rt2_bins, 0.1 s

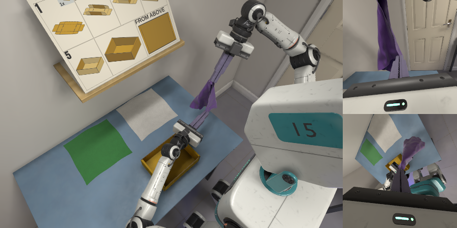R 432 -200 369, 3 46 -88, -78 -54 -31, 1. L 413 -171 163, 7 -99 -10, -100 -7 0, 2. Base. Camera 183 332 969, 36 -41 -84, -73 -69 2

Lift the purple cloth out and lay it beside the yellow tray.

0 129 126 128 128 126 132 253 128 129 129 130 128 128 255 128 128 128
